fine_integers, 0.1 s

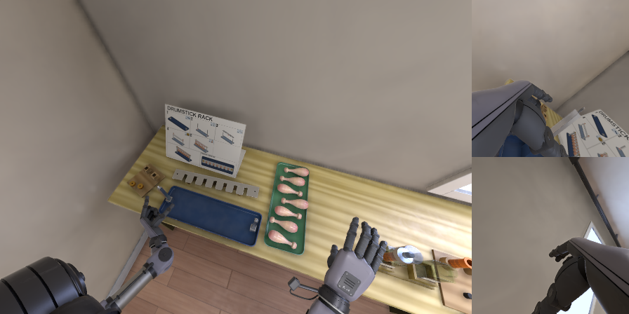R 447 -165 354, 89 -5 -45, 45 0 89, 96, tips 15 -12 123, 26 105 124, 5 106 125, -16 106 122, -40 102 103. L 244 447 126, 94 34 -3, 33 -94 -4, 69, tips 15 12 123, 25 -101 126, 5 -44 74, -11 -40 66, -27 -38 59. Base. Camera 218 39 877, 45 30 -84, 55 -83 0
44735,-16451,35397,15553,15153,8996,9600,1501,-1204,12306,2592,10544,12443,500,10636,12531,-1610,10621,12173,-3973,10204,10317,24397,44682,12647,-20622,-3144,-19796,6903,1506,1186,12313,2542,-10064,12595,500,-4370,7413,-1128,-3975,6594,-2712,-3794,5930,0,0,0

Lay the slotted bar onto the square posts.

44725,-16490,35396,15552,15157,8989,9600,1499,-1201,12307,2592,10539,12445,500,10631,12533,-1610,10615,12175,-3972,10200,10320,24563,41613,11789,-21928,-1361,-18947,6187,1502,734,12396,2552,-9856,12568,500,-4368,7400,-1134,-3974,6604,-2739,-3788,5939,0,1,0
